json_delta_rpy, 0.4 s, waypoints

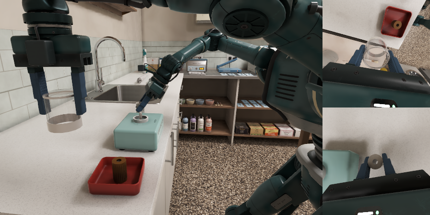R 585 -111 66, 58 18 -80, 30 -95 1, 31. L 594 329 198, -1 0 -100, -99 -11 1, 57. Camera 356 644 302, 17 -94 -29, -98 -18 -1

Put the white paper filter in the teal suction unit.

{"right": {"position": {"x": -19.0, "y": 61.8, "z": 54.8}, "rotation": {"roll": 0.0, "pitch": -0.1, "yaw": 4.6}, "grip": 0.00}, "left": {"position": {"x": -0.1, "y": 0.1, "z": 0.2}, "grip": 0.43}}
